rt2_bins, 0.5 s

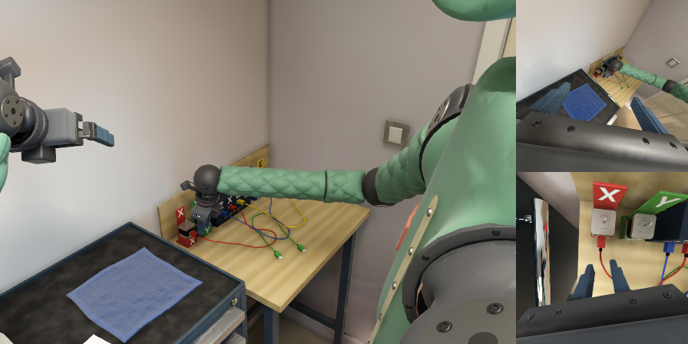R 758 -526 97, 22 -13 -97, 3 -99 14, 29. L 697 -34 609, 23 -79 -56, -93 -35 11, 110. Base. Camera 174 443 887, 33 -82 -47, -93 -37 -1

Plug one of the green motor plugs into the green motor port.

0 102 125 128 91 129 193 189 128 128 128 128 128 128 0 128 128 128
